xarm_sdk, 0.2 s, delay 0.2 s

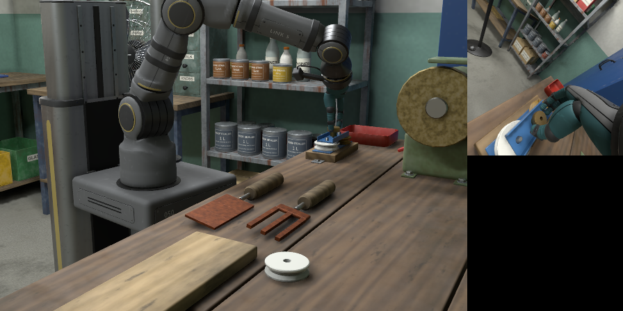R 375 291 69, 0 -1 -100, -36 93 -1, 30, tips 12 18 104, 17 61 105, 3 61 105. Base. Camera 1025 -797 312, -64 73 -25, 75 66 0
arm.set_servo_cartesian([374.9, 291.0, 69.2, -179.6, -0.2, -158.9])
arm.set_gripper_position(320)
arm.move_thumb(12.5, 18.4, 104.3)
arm.move_index(17.3, 61.3, 105.4)
arm.move_middle(3.1, 61.3, 105.3)
base.move(0.0, 0.0, 0.0)

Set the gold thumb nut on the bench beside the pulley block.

arm.set_servo_cartesian([374.1, 291.8, 69.0, -179.9, 0.3, -210.7])
arm.set_gripper_position(353)
arm.move_thumb(12.5, 16.7, 104.3)
arm.move_index(17.3, 61.7, 105.4)
arm.move_middle(3.1, 62.9, 105.4)
base.move(-0.1, 0.2, 0.0)
